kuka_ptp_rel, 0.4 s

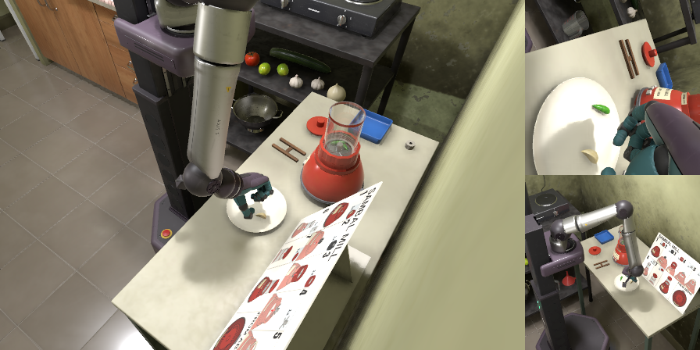R joints 29 71 -17 98 -112 -60 -32, 405 -161 50, 42 7 -91, -27 96 -5, 15, tips 17 26 106, 18 68 108, 6 44 74, -10 40 66, -21 39 60. Torso joints 847. Base. Camera 738 -569 803, -40 51 -77, 79 62 0

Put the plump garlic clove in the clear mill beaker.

PTP_REL {A1 -0.29, A2 2.90, A3 1.11, A4 -1.96, A5 1.37, A6 1.26, A7 -0.33}
GRIP(11.7)
SET_thumb({thumb_x 0.1, thumb_y 3.2, thumb_z -1.0})
SET_index({index_x 0.0, index_y -3.0, index_z -1.0})
SET_middle({middle_x -0.5, middle_y -0.1, middle_z -2.0})
SET_ring({ring_x 0.0, ring_y 0.1, ring_z -1.0})
SET_little({little_x -0.1, little_y 0.0, little_z -1.0})
